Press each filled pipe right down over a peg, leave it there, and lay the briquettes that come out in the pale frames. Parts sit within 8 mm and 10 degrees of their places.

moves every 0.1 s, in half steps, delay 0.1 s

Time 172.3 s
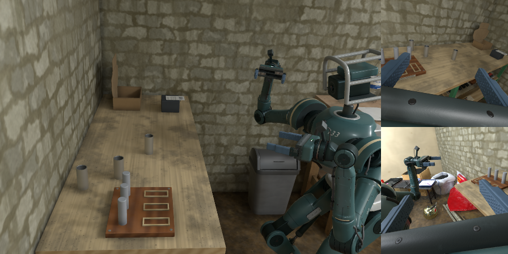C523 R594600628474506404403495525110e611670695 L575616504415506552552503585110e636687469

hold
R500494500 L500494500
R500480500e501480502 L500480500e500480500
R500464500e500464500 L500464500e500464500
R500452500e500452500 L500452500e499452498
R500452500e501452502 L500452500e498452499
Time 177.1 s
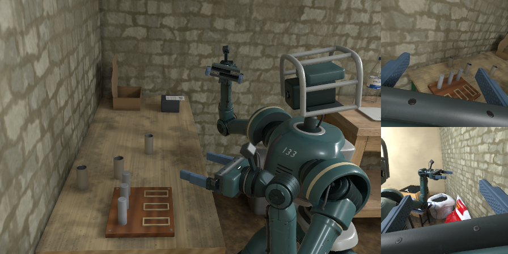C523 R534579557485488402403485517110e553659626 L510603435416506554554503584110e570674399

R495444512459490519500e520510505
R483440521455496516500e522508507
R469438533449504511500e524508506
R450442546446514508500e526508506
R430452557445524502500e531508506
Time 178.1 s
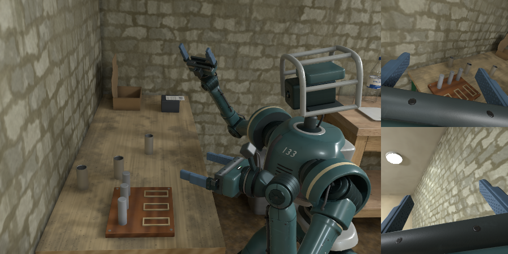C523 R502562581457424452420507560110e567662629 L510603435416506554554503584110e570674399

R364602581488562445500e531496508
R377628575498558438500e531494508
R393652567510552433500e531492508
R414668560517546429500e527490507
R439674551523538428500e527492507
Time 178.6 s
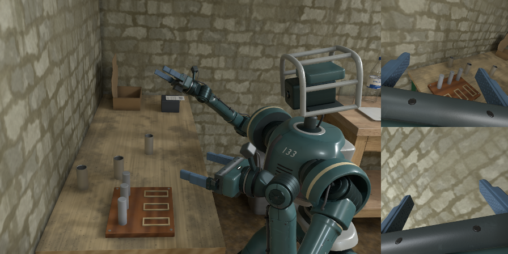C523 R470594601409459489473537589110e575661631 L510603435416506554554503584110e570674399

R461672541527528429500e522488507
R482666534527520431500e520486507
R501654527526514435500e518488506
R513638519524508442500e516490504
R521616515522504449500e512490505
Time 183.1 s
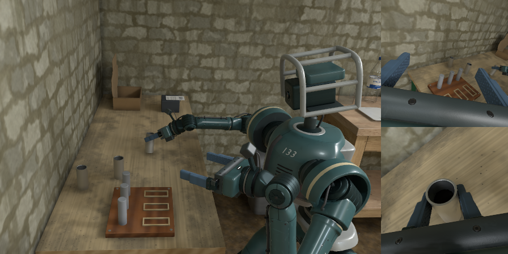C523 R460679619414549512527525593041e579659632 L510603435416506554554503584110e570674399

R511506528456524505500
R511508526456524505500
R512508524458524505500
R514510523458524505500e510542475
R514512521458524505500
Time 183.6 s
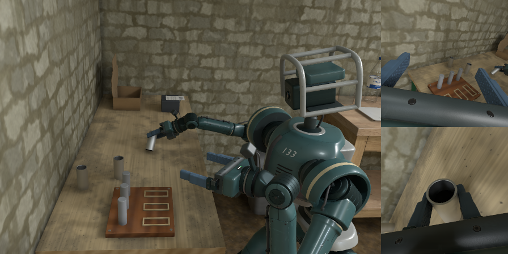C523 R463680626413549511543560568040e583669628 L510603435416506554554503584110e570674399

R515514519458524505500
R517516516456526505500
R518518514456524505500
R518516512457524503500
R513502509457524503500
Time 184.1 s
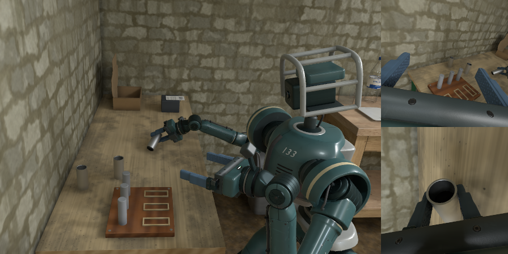C523 R467684631413548512550582528040e586680621 L510603435416506554554503584110e570674399

R510480506458522505500
R506438498464518505500
R503404489474512505500e465488509
R499388465482504503500e456476520
R498398438486498502500
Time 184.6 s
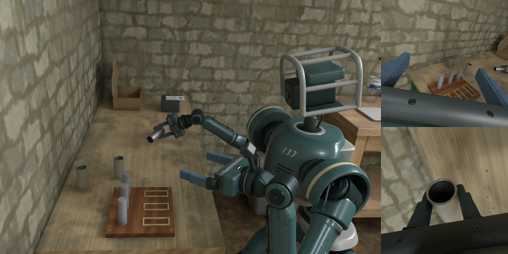C523 R469674631414549511548587490040e582682618 L510603435416506554554503584110e570674399

R495420410490496503500
R494446390494494502500
R495472377498494501500
R496488373498492501500
R495496371498492501500e452482500
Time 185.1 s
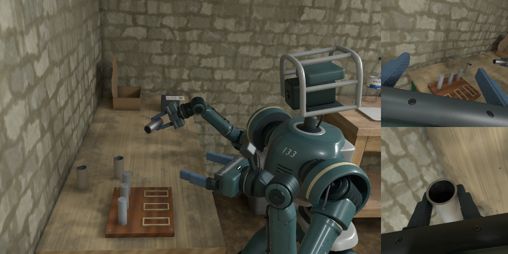C523 R468656607413549505548586485040e571675622 L510603435416506554554503584110e570674399

R493498372498492501500e443480496
R495500371498492501500e433480489
R495500371500490500500e423490475
R495498371500490500500e413506452
R493498372498492501500e410518431
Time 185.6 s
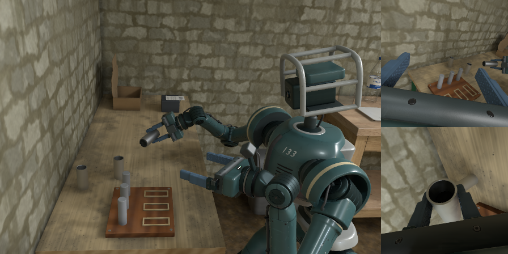C523 R466656574413549499549586488040e555671620 L510603435416506554554503584110e570674399

R493498372498492501500e413524413
R493498372498492501500e419524403
R495498371500492500500
R495498371500492500500
R495496377498492501500
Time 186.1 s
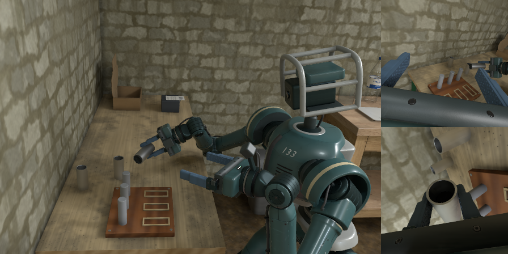C523 R464656540413549494550586491040e533676597 L510603435416507554554503584110e570674399

R496498389498492501500
R498498412
R498498436501496502500
R500498461
R500498477498498501500
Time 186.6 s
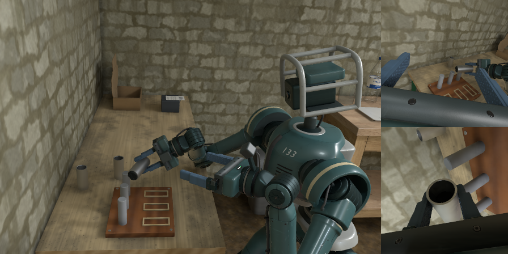C523 R463655514414549489550586494040e523676576 L510603435416506554554503584110e570674399

R499498490
hold
hold
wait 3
R502500501
hold
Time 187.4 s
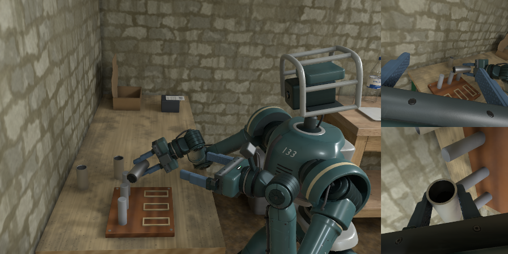C523 R463655511414549488550586493040e522676574 L510603435416506554554503584110e570674399

hold
R500498500
hold
R499498498500498500500
R491504490507496502500
R482510480516492504500
R475514469526486504500
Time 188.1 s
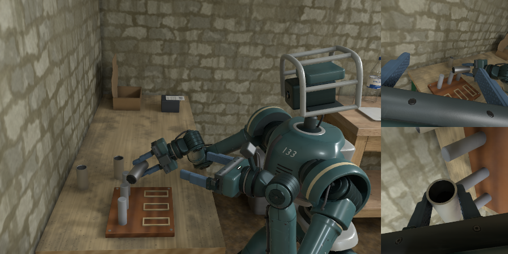C523 R462656509413549488549587497040e522675574 L510603435416506554554503584110e570674399

R472510464532480504500
R474500465537478507500
R478492471541476508500
R483484473543476507500
R486482477541476508500
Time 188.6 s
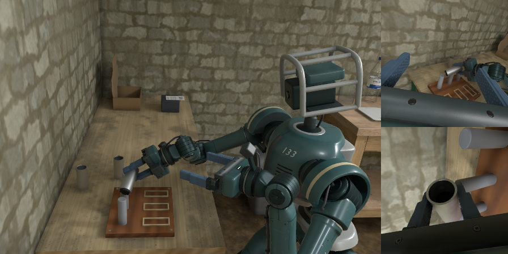C523 R455657501414549488543583535040e517669571 L510603435416506554554503584110e570674399

R488480476541476508500
R488480478543476507500
R491478475543476505500
R493480473541476506500
R495482472541476508500
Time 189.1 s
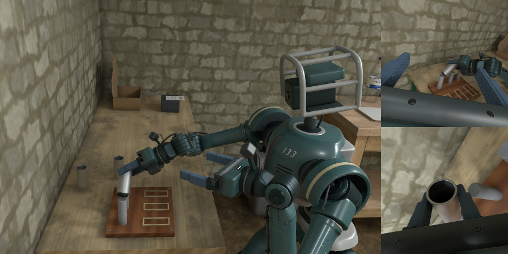C523 R452652495414549488527564572040e512658568 L510603435416506554554503584110e570674399

R495486472541476508500
R494488470543476507500
R496490470543476505500
R500492469541476506500
R502496468541476506500
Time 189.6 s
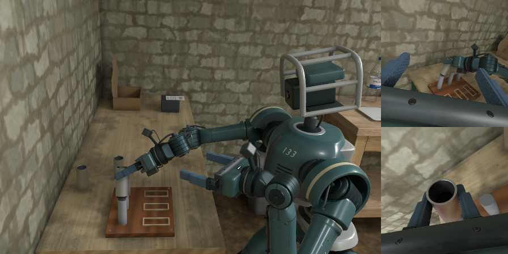C523 R450649487414549488505531595040e508648564 L510603435416506554554503584110e570674399

R501498473539478506500
R502498477533482506500
R502500483524486504500
R503500487515490502500
R500500494509496502500
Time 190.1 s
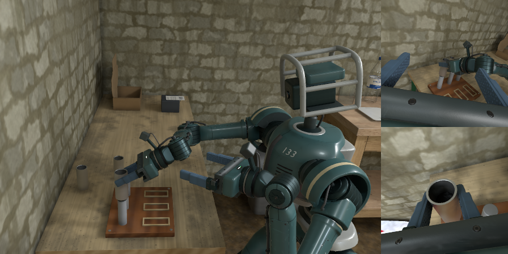C523 R451649481414549488487502599040e507642560 L510603435416506554554503584110e570674399

hold
R500498500500500500500
hold
R501500502
R502506501499500502500
R504514501499500504500
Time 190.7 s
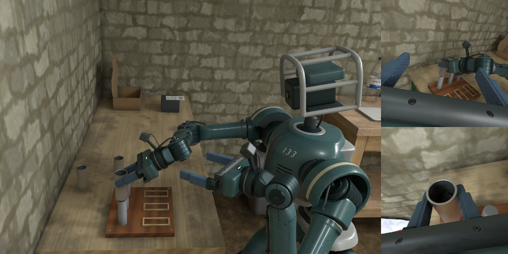C523 R451649481414549488486500599040e507641559 L510603435416506554554503584110e570674399

R504520501
R502522501501500502500
R500534500
R500546500
R500552500
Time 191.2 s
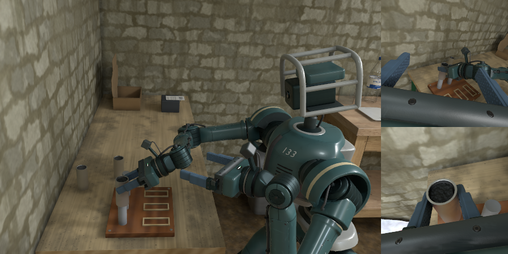C523 R451656481413547488486500599040e508645560 L510603435416506554554503584110e570674399

R500554500
R500552500
R500552500
R500544500
R500534500
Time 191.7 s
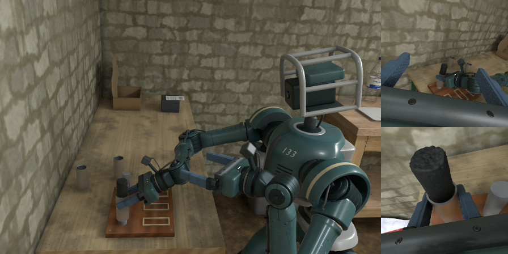C523 R451670481413547488486500599040e509651561 L510603435416506554554503584110e570674399

R500524500
R500516500
hold
R502502499
R502500499499500498500
hold
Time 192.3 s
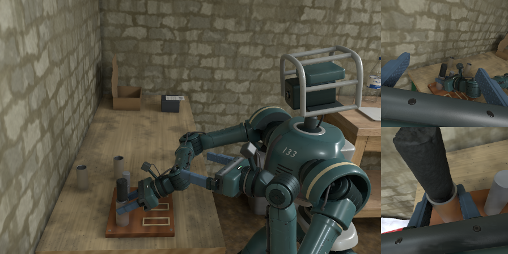C523 R451674481412546488486500599040e510654561 L510603435416506554554503584110e570674399

hold
R500502500500500500510
R500502500500500500507
hold
hold
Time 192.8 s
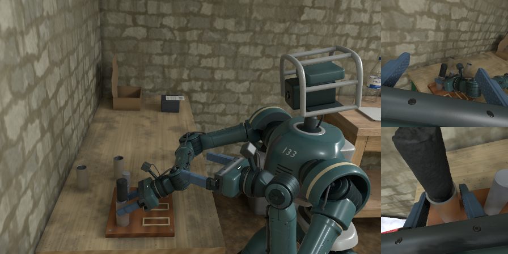C523 R451674481413547488486500599047e510654561 L510603435416506554554503584110e570674399

R500496500499500502506
R500490500498500509500
R500484500497500519500
R499476502497500528500
R501470502495500536500
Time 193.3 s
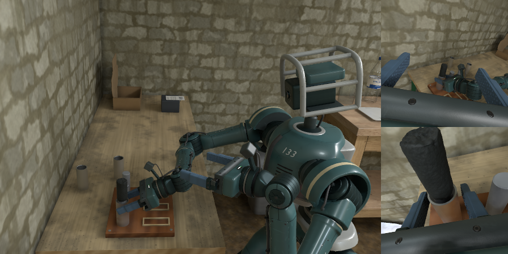C523 R451672481408538487486500599053e510654562 L510603435416506554554503584110e570674399

R502462499493500543500
R504460499491500546500
R504458501494500547500
R504464501495500543500
R504470501495500536500
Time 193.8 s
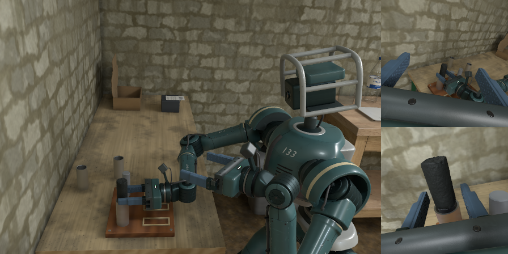C523 R452662481401499486486500599053e511657563 L510603435416506554554503584110e570674399

R504476501494500526500
R502484501496500518500
R500492500499500511500
R500498500
hold
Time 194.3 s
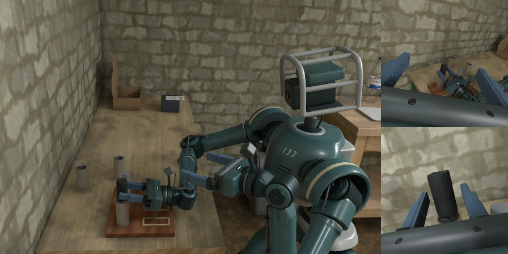C523 R452657481403481486486500599053e511658563 L510603435416506554554503584110e570674399

hold
R500500500500502500477
hold
hold
hold
hold
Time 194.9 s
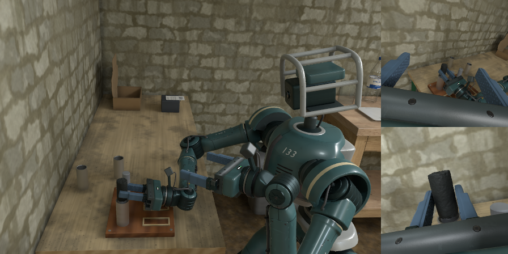C523 R453657481403480487487500599034e511658562 L510603435416506554554503584110e570674399

hold
R500496500500500494500
R504490501502500485500
R513490501504500474500
R521498503505500464500
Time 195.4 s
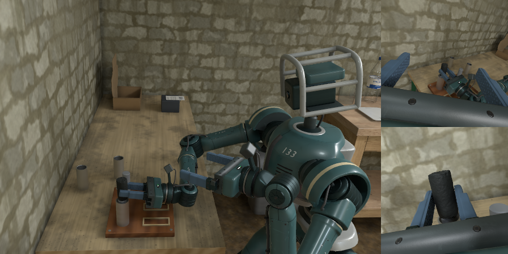C523 R453656481402488487487500599034e511657563 L510603435416506554554503584110e570674399

R528508503505502455500
R534512504506502451500
R538512503508502450500
R538512503507502449500
R538516503507502449500
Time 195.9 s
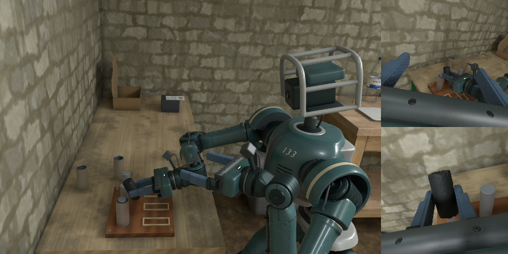C523 R461659482405530489488500599034e510654562 L510603435416506554554503584110e570674399

R538522503507502449500
R536530503507502449500
R532538504505502449500
R530548503505502449500
R530552503505502449500
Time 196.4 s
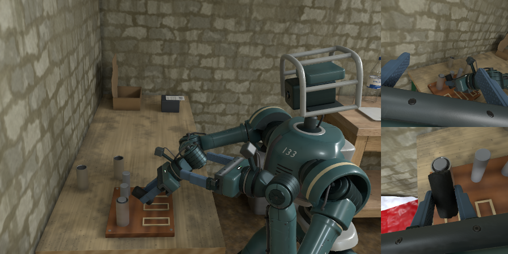C523 R471666483429570493490500599034e510653557 L510603435416506554554503584110e570674399

R532554502505502447500e501500487
R532552502505502447500e497486495
R530546503506502453500e493476498
R525540502504500460500e495482497
R519530501502500468500e496486499
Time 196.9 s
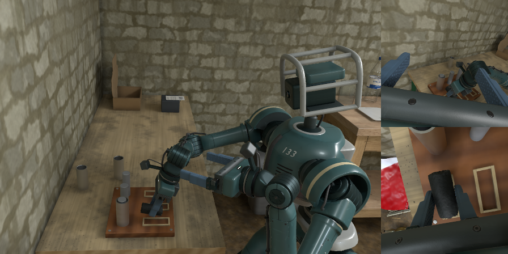C523 R479679483467595498492500600034e510652554 L510603435416506554554503584110e570674399

R513520503503500479500e498490499
R507510502501500489500e498492499
hold
R500500500
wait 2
R504510501
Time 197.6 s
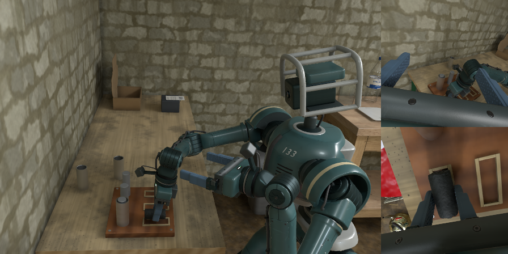C523 R481683483481598498492500600034e509650554 L510603435416506554554503584110e570674399

R506518500
R504520501
R502516499500500500516
hold
hold
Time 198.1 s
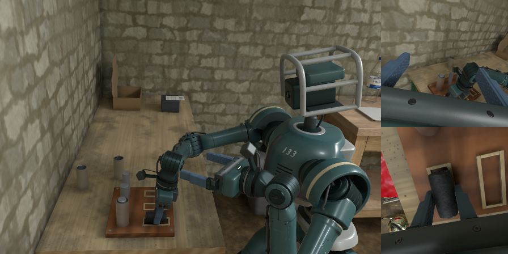C523 R482687483480598498492500600036e510652555 L510603435416506554554503584110e570674399

R500500500
hold
hold
R500480500501500502517e494480502
R497460505500500506500e488458509
R484450527499498519500
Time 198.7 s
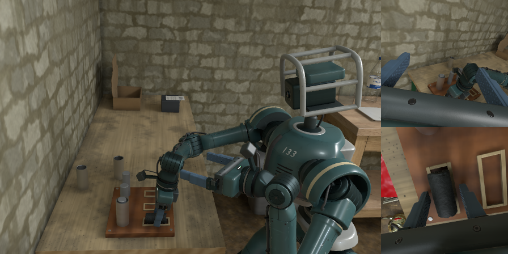C523 R482686483480598498492500600053e509651555 L510603435416506554554503584110e570674399

R471458555497496528500
R458470585495494530500
R451478606496492526500
R447482613496490526500
R445482614493490529500
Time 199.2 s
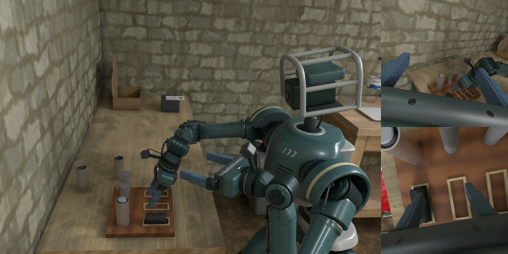C523 R474676500460591495487500599067e509645574 L510603435416506554555503584110e570674399

R447482613494492531500
R447482615492492533500e561506616
R447480613493492535500
R447480613493490535500
R446480611492490533500
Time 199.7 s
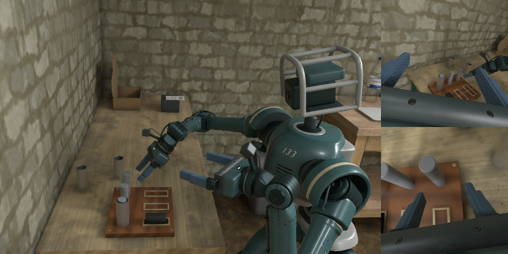C523 R460671530436575485479502598067e523646606 L510603435416506554555503584110e570674399

R450480608492492533500
R457482596494494531500
R465484579494494524500
R475488554496496516500
R484492533497498511500
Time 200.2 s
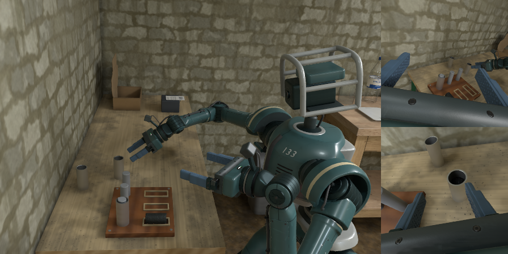C523 R448666557420554476471500596067e543641625 L510603435416506554555503584110e570674399

R493496514
hold
hold
hold
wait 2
R498502499
